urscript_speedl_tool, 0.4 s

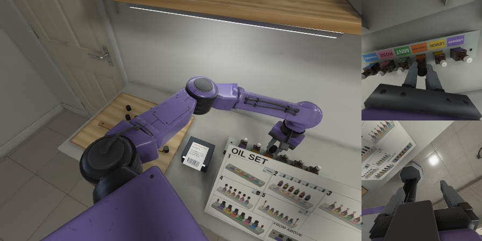R 375 296 -144, 0 100 0, 60 0 -80, 94. L 387 568 326, 0 100 0, -66 0 75, 24. Base. Head 53 50. Camera 1537, 0 77 64, 100 0 0

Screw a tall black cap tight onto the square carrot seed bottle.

speedl(in_tool([0.000, 0.000, 0.000, 0.00, 0.00, 0.00]), a=5) # right
rq_move(0) # right
speedl(in_tool([0.001, 0.000, 0.009, 0.00, 0.00, -0.02]), a=5) # left
rq_move(217) # left
set_base([0.000, 0.000, 0.000])
set_head([0.00, 0.00])
